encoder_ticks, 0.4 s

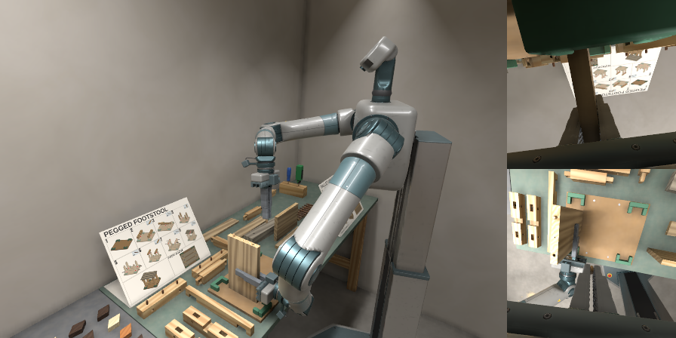R joints 79 -2 -89 103 82 -84 124, 419 181 323, -8 15 -99, -34 -94 -11, 6. L joints 39 48 -122 94 -82 -80 -38, 496 260 115, 94 -35 1, 35 94 0, 18. Torso joints 929. Base. Camera 192 1148 823, 27 -91 -31, -96 -28 1
2949,2025,1033,3220,2980,1090,3458,6,2494,2591,663,3122,1119,1134,1620,18,929,0,0,2048

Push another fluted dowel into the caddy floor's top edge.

2993,1843,1009,2981,2998,1039,3414,0,2495,2592,663,3125,1124,1137,1615,0,929,0,0,2048
